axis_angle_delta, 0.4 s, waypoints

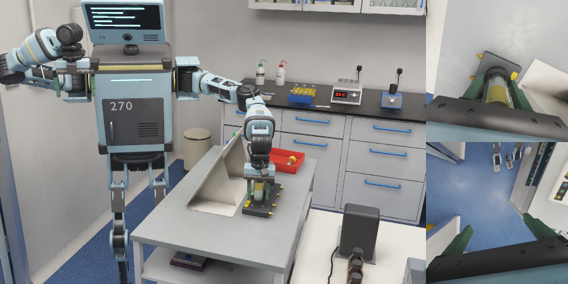R 388 -187 432, 0 0 -100, 0 100 0, 110. L 556 461 69, -1 0 -100, -27 -96 0, 55. Base. Camera 1971 82 840, -92 13 -36, 14 99 1

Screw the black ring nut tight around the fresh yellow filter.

right position: 0.1 0.0 0.0
left position: 0.0 -0.1 -0.2; rotation: -0.01 0.01 -1.00 53.1; gripper: 4.6
base: 0.0 0.0 0.0
